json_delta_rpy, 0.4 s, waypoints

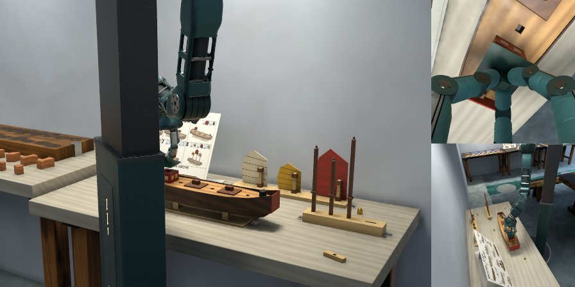R 117 379 908, 1 -1 -100, -81 -59 0, 12, tips 0 -13 151, 13 7 152, -13 7 152. Base. Camera -472 -1278 1377, 40 88 -24, 91 -41 0

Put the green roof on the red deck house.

{"arm": {"position": {"x": 0.1, "y": 0.9, "z": -3.4}, "rotation": {"roll": -0.2, "pitch": 1.0, "yaw": 0.0}, "grip": 0.00, "thumb": {"thumb_x": 0.0, "thumb_y": 8.1, "thumb_z": -4.1}, "index": {"index_x": -15.0, "index_y": -7.0, "index_z": -8.0}, "middle": {"middle_x": 14.6, "middle_y": -7.3, "middle_z": -7.8}}}
